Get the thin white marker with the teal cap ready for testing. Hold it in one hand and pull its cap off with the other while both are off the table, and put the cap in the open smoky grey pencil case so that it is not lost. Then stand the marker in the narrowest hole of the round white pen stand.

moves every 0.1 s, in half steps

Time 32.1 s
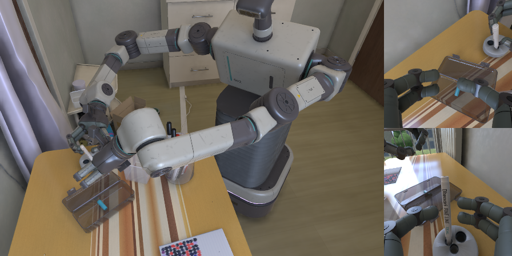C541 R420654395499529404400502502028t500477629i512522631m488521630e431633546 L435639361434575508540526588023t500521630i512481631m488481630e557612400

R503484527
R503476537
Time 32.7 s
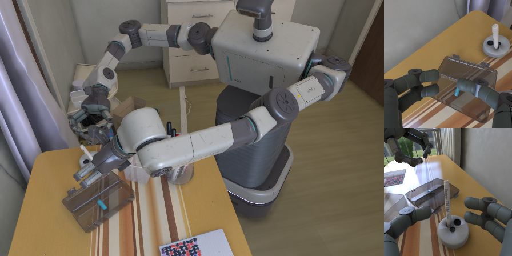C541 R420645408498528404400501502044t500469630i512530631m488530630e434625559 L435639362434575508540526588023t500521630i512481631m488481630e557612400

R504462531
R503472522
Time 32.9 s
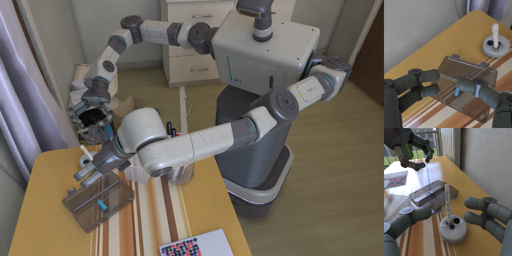C541 R420641411499529404400501502044t500469629i512530631m488530630e435621562 L435639362434575508540526588023t500521630i512481631m488481630e557612400

R502486513
hold
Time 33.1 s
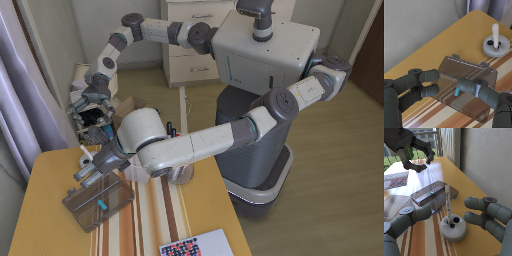C541 R420639413499529404400501502044t500469629i512530631m488530630e435620563 L435639362434575508540526588023t500521630i512481631m488481630e557612400

R503496501
hold
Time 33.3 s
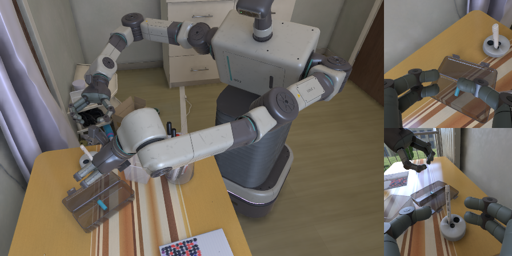C541 R420639413499529404400501502044t500469629i512530631m488530630e435620563 L435639362434575508540526588023t500521630i512481631m488481630e557612400

hold
hold
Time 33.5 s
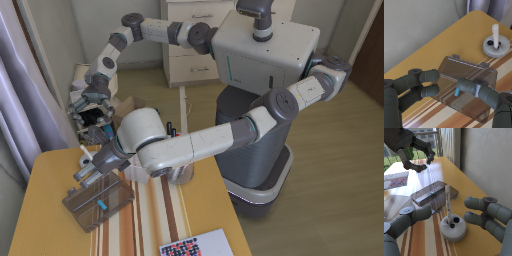C541 R420639413499529404400501502044t500469629i512530631m488530630e435620563 L435639362434575508540526588023t500521630i512481631m488481630e557612400

hold
hold
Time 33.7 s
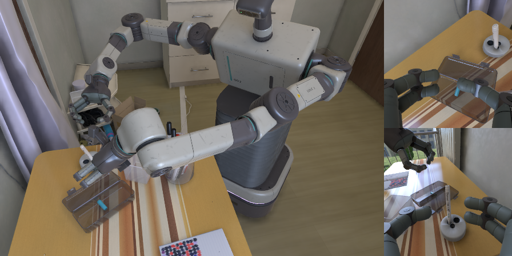C541 R420639413499529404400501502044t500469629i512530631m488530630e435620563 L435639362434575508540526588023t500521630i512481631m488481630e557612400

hold
hold
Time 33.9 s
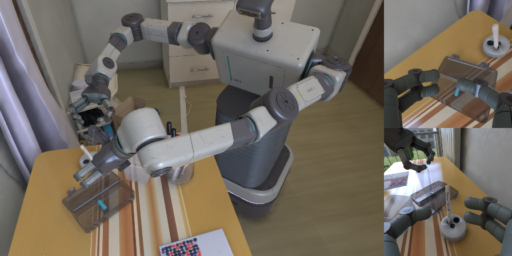C541 R420639413499529404400501502044t500469629i512530631m488530630e435620563 L435639362434575508540526588023t500521630i512481631m488481630e557612400

done
